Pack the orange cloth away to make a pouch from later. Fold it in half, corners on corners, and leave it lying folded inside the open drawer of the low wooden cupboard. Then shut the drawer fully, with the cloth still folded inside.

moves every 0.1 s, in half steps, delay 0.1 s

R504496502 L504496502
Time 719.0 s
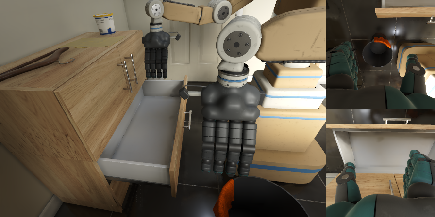C536 R489581456500600500483500401156t500404681i543593684m514593684r486593684l457593684e568525482 L535587328501600500518500598156t500597680i543407683m514407683r486407683l457407683e612509299

R504496502
L503498508504500502500
L506502522510498503500
L507506536516496503500
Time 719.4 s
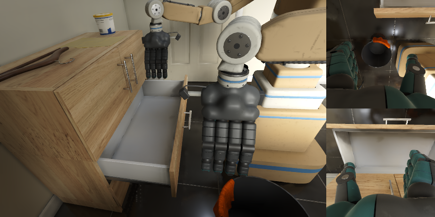C536 R489581456500600500483500401156t500404681i543593684m514593684r486593684l457593684e568525482 L535588329500600502517498598156t500597680i543407683m514407683r486407683l457407683e612509299

L508508549524494504500
L510508563530490503500
L510506573535488505500
L509502582541484506500
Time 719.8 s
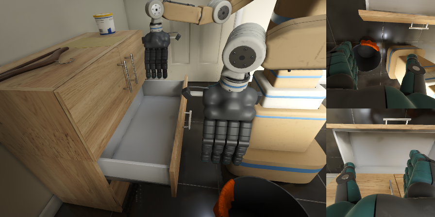C536 R489581456500600500483500401156t500404681i543593684m514593684r486593684l457593684e568525482 L536590339498598518513482598156t500597680i543407683m514407683r486407683l457407683e614510299

L506492586547478506500
L502484586551470506500
L495476581552464503500
L488466569552458503500
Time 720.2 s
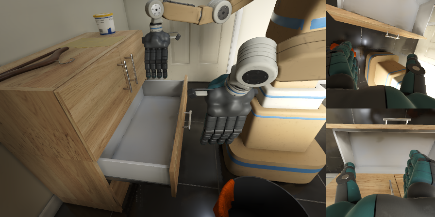C536 R489581456500600500483500401156t500404681i543593684m514593684r486593684l457593684e568525482 L536589361486584553495447584156t500597680i543407683m514407683r486407683l457407683e619511298

L479460554552450501500
L471460533552444499500
L467464509550438496500
L464470483545432492500
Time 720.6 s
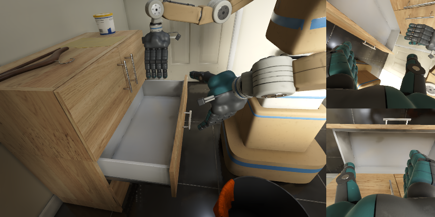C536 R489581456500600500483500401156t500404681i543593684m514593684r486593684l457593684e568525482 L530582371462560571468420550156t500597680i543407683m514407683r486407683l457407683e627511297

L466482457541428488500
L474496434537426485500
L485512417530426481500
L499528402524426480500
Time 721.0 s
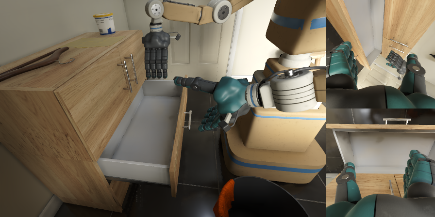C536 R489581456500600500483500401156t500404681i543593684m514593684r486593684l457593684e568525482 L523579363434546559446416507156t500597680i543407683m514407683r486407683l457407683e635510297

L517540394520428478500
L535548393518432474500
L551550395514438473500
L562552404508444473500
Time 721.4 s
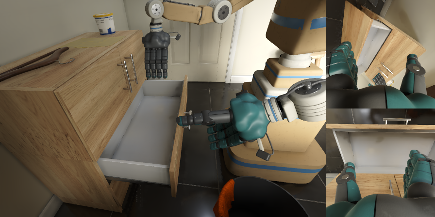C536 R489581456500600500483500401156t500404681i543593684m514593684r486593684l457593684e568525482 L526591338419554523442431458156t500597680i543407683m514407683r486407683l457407683e643509298

L569550416506448473500
L572546429504456474500
L567538444502464478500
L558528457500470480500
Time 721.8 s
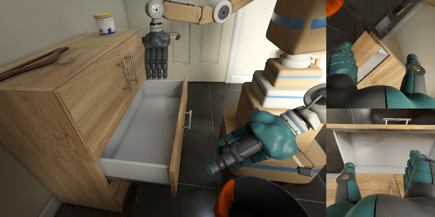C536 R489581456500600500483500401156t500404681i543593684m514593684r486593684l457593684e568525482 L540603320427569497449444435156t500597680i543407683m514407683r486407683l457407683e648507298

L548518470501478484500
L532510481501486490500
L517502490
L506496495500498498500
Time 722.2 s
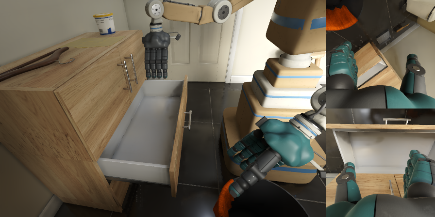C536 R489581456500600500483500401156t500404681i543593684m514593684r486593684l457593684e568525482 L549608314435575488455449427156t500597680i543407683m514407683r486407683l457407683e651505298

L502494500
hold
hold
R510494517496508504500t500504500i500495500m500495500r500495500l500495500 L502500504502490498500t500495500i500505500m500505500r500505500l500505500
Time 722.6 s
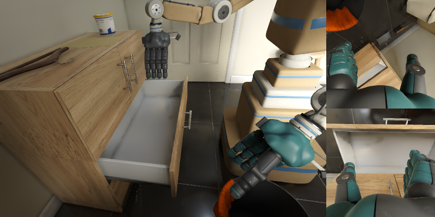C536 R489581456500600500483500401156t500404681i543593684m514593684r486593684l457593684e568525482 L549608313436576488455450427156t500597680i543407683m514407683r486407683l457407683e651505298

R513490533495518508500t500510500i500490500m500490500r500490500l500490500 L503504508508480495500t500489500i500511500m500511500r500511500l500511500
R518490545493526511500t500511500i500489500m500489500r500489500l500489500 L501508514511474493500t500488500i500512500m500512500r500512500l500512500
R518488549491528511500t500510499i500489499m500489499r500489499l500489499 L501510516513470493500t500490500i500511500m500511500r500511500l500511500
R521490552491530511500t500509499i500489500m500489500r500489500l500489500 L501512516513468493500t500490499i500511500m500511500r500511500l500511500
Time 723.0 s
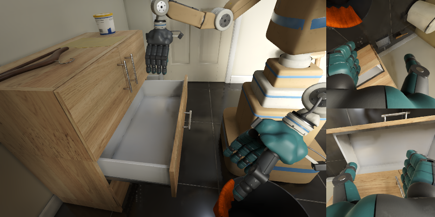C536 R491580463493600496469494405143t500413681i543582684m514582684r486582684l457582684e572535486 L549611315441579483465456417142t500586681i543418684m514418684r486418684l457418684e651511299

R519488553493530511500t500510499i500489500m500489500r500489500l500489500 L503512514513468491500t500490500i500511500m500511500r500511500l500511500
R519488553493530511500t500510499i500488500m500488500r500488500l500488500 L501512514515470491500t500490500i500511500m500511500r500511500l500511500
R518488551493530511500t500511500i500489500m500489500r500489500l500489500 L501512514515470493500t500490500i500511500m500511500r500511500l500511500
R520488550493530511500t500511500i500489500m500489500r500489500l500489500 L501514514513468491500t500490500i500511500m500511500r500511500l500511500
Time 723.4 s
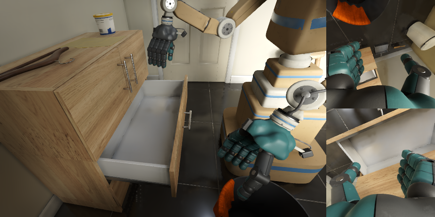C536 R495577475482598492449484416118t500424681i543568684m514568684r486568684l457568684e580546492 L549614318451585478484467407118t500576681i543431684m514431684r486431684l457431684e651522303

R521488552493530511500t500511500i500489500m500489500r500489500l500489500 L501514514513468491500t500490500i500511500m500511500r500511500l500511500
R518488551491530511500t500511500i500489500m500489500r500489500l500489500 L501512514513468491500t500490500i500511500m500511500r500511500l500511500
R518488551491530513500t500511500i500489500m500489500r500489500l500489500 L503512514513468491500t500490500i500511500m500511500r500511500l500511500
R518488551493530513500t500511500i500488500m500488500r500488500l500488500 L501514514513468493500t500490500i500511500m500511500r500511500l500511500
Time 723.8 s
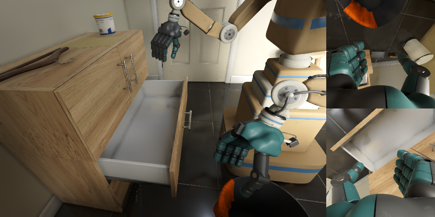C536 R498575485473596491435474429097t500434681i543557684m514557684r486557684l457557684e587555499 L550618321461589476504476403098t500567681i543443684m514443684r486443684l457443684e648532307

R518488551493530511500t500511500i500488500m500488500r500488500l500488500 L501514514513468493500t500490500i500512500m500512500r500512500l500512500
R516488551491530511500t500511500i500488500m500488500r500488500l500488500 L501512514515470491500t500490500i500512500m500512500r500512500l500512500
R516488551491528511500t500511500i500489500m500489500r500489500l500489500 L501512514515470491500t500490499i500512499m500512499r500512499l500512499
R518488551493528513500t500512500i500494500m500494500r500494500l500494500 L501514512513468493500t500489499i500513499m500513499r500513499l500513499
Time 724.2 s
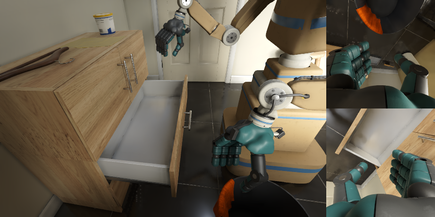C536 R502573497460591492422462451069t500447681i543541684m514541684r486541684l457541684e594561506 L550622324474594479529487405071t500555681i543458684m514458684r486458684l457458684e643539310

R518488551493530513500t500512500i500496500m500496500r500496500l500496500 L501514514513468493500t500489500i500513500m500513500r500513500l500513500
R518488551493530511500t500501499 L501514514513468491500t500488500i500505500m500505500r500505500l500505500
R516488549491530511500t500503499i500496499m500496499r500496499l500496499 L501512512513468491500t500488500i500505500m500505500r500505500l500505500
R516488549491530513500t500505500i500499500m500499500r500499500l500499500 L501512512513470493500t500488500
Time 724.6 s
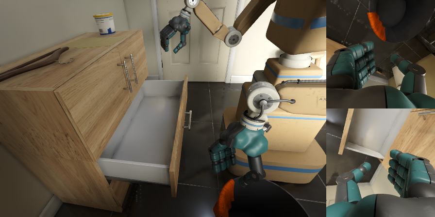C536 R505571507452588497417453469055t500456681i543536684m514536684r486536684l457536684e601565513 L550626327484597483549493413049t500545681i543470684m514470684r486470684l457470684e638545314

R518488551493530513500t500503500i500499500m500499500r500499500l500499500 L501514512513470493500t500492500i500501500m500501500r500501500l500501500
R518488551493530513500t500505500i500498500m500498500r500498500l500498500 L501514512513468493500t500497499i500502500m500502500r500502500l500502500
R516490549491530513500i500501500m500501500r500501500l500501500 L503514512515468491500t500498500i500501500m500501500r500501500l500501500
R514490545493528511500i500499500m500499500r500499500l500499500 L503512512513472493500i500499500m500499500r500499500l500499500
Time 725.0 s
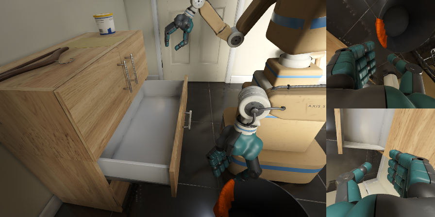C536 R508569518444583503418444492050t500459680i543535684m514535684r486535684l457535684e608568521 L550630329493599490569497427037t500536681i543472683m514472683r486472683l457472683e633548316

R514490541493524511500i500501500m500501500r500501500l500501500 L501510510511474493500t500496499i500501500m500501500r500501500l500501500
R511490533495518508500 L501508508510478495500t500498500i500499500m500499500r500499500l500499500
R510492525497514506500 L501504506508484497500i500501500m500501500r500501500l500501500
R505494514 L502500504504492498500t500497500i500501500m500501500r500501500l500501500
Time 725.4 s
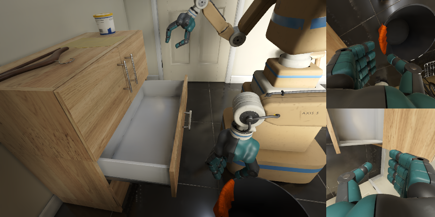C536 R511567527438578510423438511048t500461680i543535684m514535684r486535684l457535684e614569528 L551633332500600499583500444035t500534680i543473683m514473683r486473683l457473683e630549317

R504496504500502500500 Lt500498500i500500501m500500501r500500501l500500501
R502498502 Li500501500m500501500r500501500l500501500
Lt500498500i500499500m500499500r500499500l500499500
hold
hold
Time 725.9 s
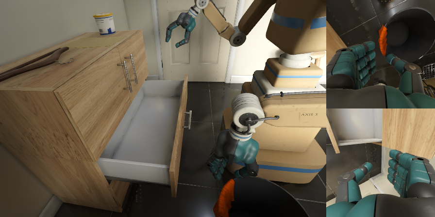C536 R511567528438578511423437513048t500461680i543535684m514535684r486535684l457535684e615569528 L551633332501600500584499446032t500531680i543473684m514473684r486473684l457473684e629549317

R502496502 L502494500
R504494502 L502492500
hold
hold
hold
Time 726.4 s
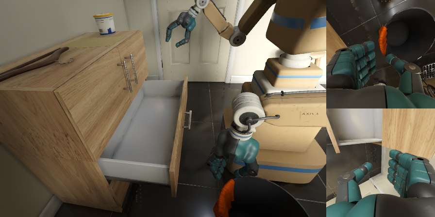C536 R512566528438578511423437513048t500461680i543535684m514535684r486535684l457535684e615569529 L551633332501600500584499445032t500531680i543472684m514472684r486472684l457472684e629549317

R500502502 L502500502
R502512502e496514496 L504510502e496516502
R502528502e494530499 L504526500e494528501
R502542502e496542500 L502538500e494538501
R502548502500500500500e498546498 L502546500e492544505
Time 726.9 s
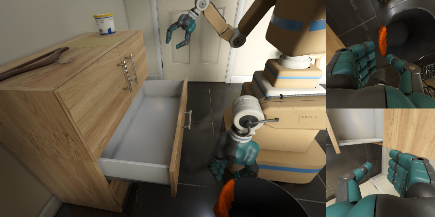C536 R512570528438578511423437513048t500461680i543535684m514535684r486535684l457535684e615572529 L551637332501600500584499445032t500531680i543472684m514472684r486472684l457472684e630552317

R502548502e498546498 L502544500e492544503
R502544500e496544500 L502542500500500500500e492540501
R502538500e492542503 L502536502e492538499
R502534502e490540505 L502534502e492534497
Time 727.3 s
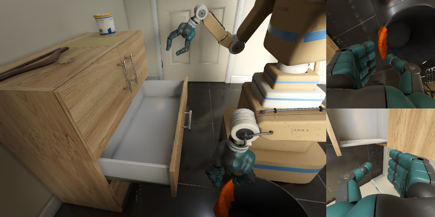C536 R512581528439578511423438513048t500461680i543535684m514535684r486535684l457535684e616582529 L552648332501600500584499445032t500531680i543472684m514472684r486472684l457472684e629560316

R502534502e491540507 L502534500e492534497
R502534500e490540505 L500534500e492534497
R500534500e490540505 L500534500e492534497
R500532502e491540507 L500532500e492532495
